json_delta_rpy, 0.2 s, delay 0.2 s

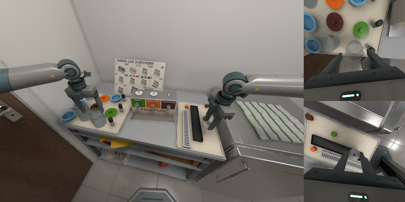R 479 -297 113, 0 0 -100, -100 -5 0, 46. L 537 371 132, 0 0 -100, 4 -100 0, 100. Base. Head 2 42. Camera 139 3 581, 74 3 -67, 4 -100 0

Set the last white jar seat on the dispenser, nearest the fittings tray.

{"right": {"position": {"x": 28.8, "y": 29.8, "z": 23.8}, "rotation": {"roll": -0.1, "pitch": 0.0, "yaw": 6.3}, "grip": 0.34}}
